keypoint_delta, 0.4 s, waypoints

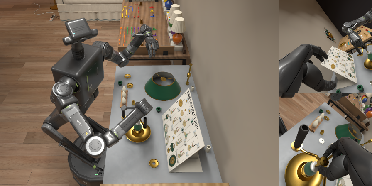R -13 1025 884, -7 100 2, -5 -3 100, 12, tips 17 28 124, 17 65 125, 7 45 63, -10 43 55, -22 42 50. L 79 857 1281, 15 76 -63, -18 65 74, 63, tips 15 -8 125, 24 -85 126, 6 -86 125, -10 -41 66, -21 -39 59. Base. Camera 1197, 0 69 73, 100 0 0

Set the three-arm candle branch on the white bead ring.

R500502500499500512500501488t502524492i503476491m500500500r500500500l500500500 L500500500501497496499503503t500500500i500500500m500500500r500500500l500500500 B500500500
